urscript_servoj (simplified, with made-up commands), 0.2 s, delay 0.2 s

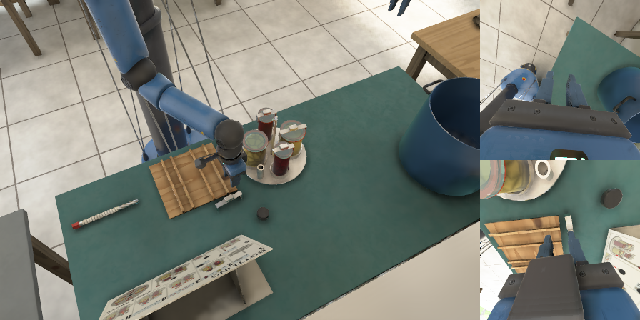R joints 2 0 91 1 -92 -67, 436 -227 105, -1 2 -100, 90 -43 -2, 32. L joints 35 49 51 0 -100 -139, 589 567 307, 0 0 -100, 97 -25 0, 28. Torso joints 816. Base. Camera 765 -653 1013, -32 45 -83, 82 57 0
right: servoj([0.0420, 0.0071, 1.5903, 0.0153, -1.6080, -1.1687])
right: rq_move(169)
left: servoj([0.6036, 0.8625, 0.8829, -0.0030, -1.7436, -2.4225])
left: rq_move(180)
set_torso([0.816])
set_base([0.000, 0.000, 0.0000])

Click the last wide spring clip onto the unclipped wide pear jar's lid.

right: servoj([0.1300, 0.0534, 1.4311, 0.0071, -1.4924, -1.2921])
left: servoj([0.6043, 0.8616, 0.8847, -0.0029, -1.7444, -2.4232])
set_base([0.000, 0.000, 0.0004])
